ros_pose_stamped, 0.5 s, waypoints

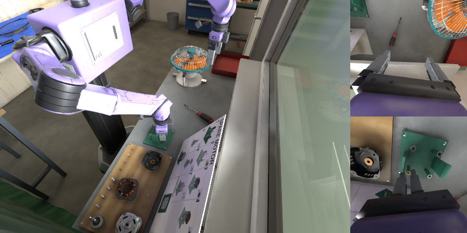R 456 -117 56, 0 0 -100, -49 87 1, 15. L 537 236 311, 0 0 -100, 0 100 0, 94. Base. Camera 721 -513 755, -29 58 -76, 89 46 1
right_pose: {position: {x: 0.4562, y: -0.1171, z: 0.0558}, orientation: {x: 0.253, y: -0.967, z: -0.002, w: 0.001}}
right_gripper: {position: 0.0153}
left_pose: {position: {x: 0.5371, y: 0.2364, z: 0.3109}, orientation: {x: 0.000, y: 1.000, z: 0.000, w: 0.000}}
left_gripper: {position: 0.0940}
base: {forward: 0.0000, left: 0.0000, turn_left: 0.000}

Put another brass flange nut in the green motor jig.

right_pose: {position: {x: 0.4633, y: -0.1594, z: 0.1154}, orientation: {x: 0.251, y: -0.968, z: -0.002, w: 0.000}}
left_pose: {position: {x: 0.5370, y: 0.2365, z: 0.3110}, orientation: {x: 0.000, y: 1.000, z: 0.000, w: 0.001}}
base: {forward: 0.0001, left: 0.0000, turn_left: 0.000}
